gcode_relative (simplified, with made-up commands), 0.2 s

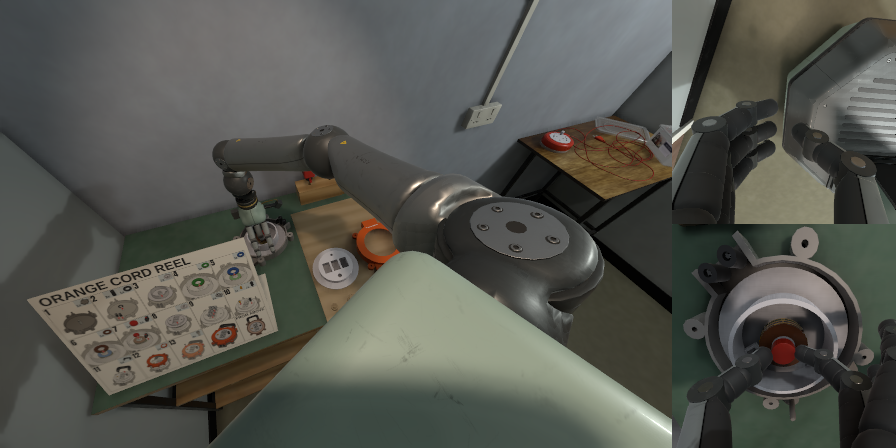R 641 -233 856, -1 -2 -100, -91 42 0, 20, tips 0 -20 145, 23 89 139, 0 17 146, -23 88 139. L 121 284 435, 1 -1 -100, 1 -100 1, 13, tips 0 17 145, 23 -15 147, 0 -15 147, -23 -15 147. Base. Head -46 52. Camera 107 -54 1538, 43 -44 -79, -72 -70 0

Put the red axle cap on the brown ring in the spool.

T1 G91 G1 X0.0 Y0.0 Z0.0 A0.0 B0.0 C0.0 S5.7
T1 M100 (thumb) 0.0 -3.0 1.1
T1 M100 (middle) 0.0 5.0 2.0
T2 G91 G1 X0.0 Y0.0 Z0.0 A0.0 B0.0 C0.0 S14.0
